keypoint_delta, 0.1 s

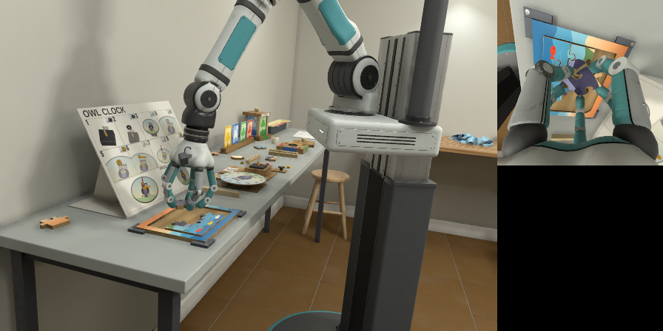R -134 320 935, -12 99 -7, -51 0 86, 53, tips 0 -29 147, 36 -12 147, 22 31 147, -22 30 147, -35 -11 147. Base. Camera 388, 1 23 97, 100 -6 0

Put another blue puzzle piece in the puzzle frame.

R497511502494502518542503506t500503499i498503499m499496499r501495499l503502499 B500500500
